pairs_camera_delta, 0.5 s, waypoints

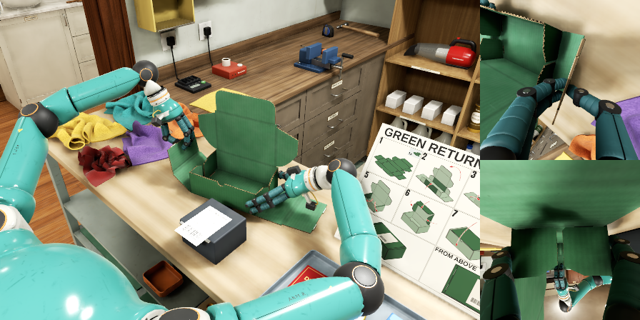R 69 84 1063, -73 22 64, -48 50 -72, 126, tips 0 -80 143, 12 78 144, -12 82 143. L -162 -47 1147, 42 81 41, -86 22 46, 0, tips 0 16 143, 12 4 143, -12 -1 145. Base. Camera 1555, -2 -83 -55

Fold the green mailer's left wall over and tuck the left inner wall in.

R: position x=+0 y=+0 z=+0 rotation rx=-0.1 ry=+0.2 rz=+0.1 thumb thumb_x=+0 thumb_y=+4 thumb_z=+2 index index_x=+0 index_y=-4 index_z=+2 middle middle_x=+0 middle_y=-4 middle_z=+1 | L: position x=-2 y=-3 z=+0 rotation rx=-0.1 ry=-0.2 rz=-0.1 grip=+4 thumb thumb_x=+0 thumb_y=+4 thumb_z=+1 index index_x=+0 index_y=-4 index_z=+0 middle middle_x=+0 middle_y=-3 middle_z=+0 | base forward=+0 left=+0 turn_left=+0.0
